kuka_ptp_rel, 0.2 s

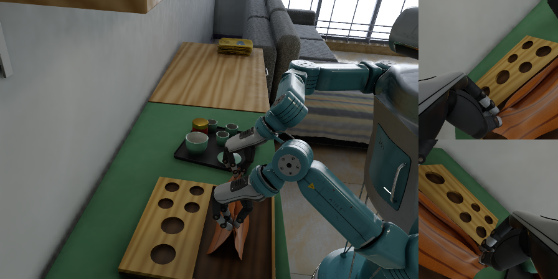R joints 108 -7 -87 67 -126 88 -97, 626 81 105, 1 0 -100, 99 -16 1, 0, tips 11 37 124, 22 46 124, 4 51 126. L joints 78 41 -40 92 51 -85 23, 662 269 108, 0 0 -100, -99 15 0, 0, tips 16 -29 123, 21 -44 123, 5 -43 124. Torso joints 156. Base. Camera 752 818 659, -5 -85 -52, -100 3 6

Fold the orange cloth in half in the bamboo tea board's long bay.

R: PTP_REL {A1 3.49, A2 -0.80, A3 1.03, A4 2.06, A5 3.02, A6 3.93, A7 2.43}
L: PTP_REL {A1 1.98, A2 2.39, A3 1.41, A4 3.53, A5 3.63, A6 -3.88, A7 0.19}
